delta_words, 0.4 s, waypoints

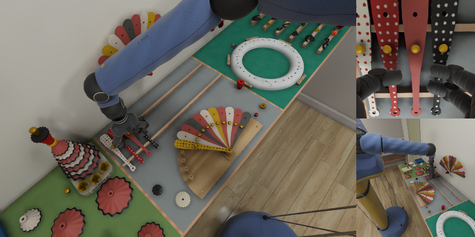R -260 792 373, 0 100 1, 74 -1 67, 40, tips 0 -32 159, 15 30 160, -15 30 161. Base. Camera 1590, -6 86 51, 100 8 0

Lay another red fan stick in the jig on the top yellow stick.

R left 3 down 12 away 5 tipleft 1 close 11t500507500i500495500m500495500 B500500500
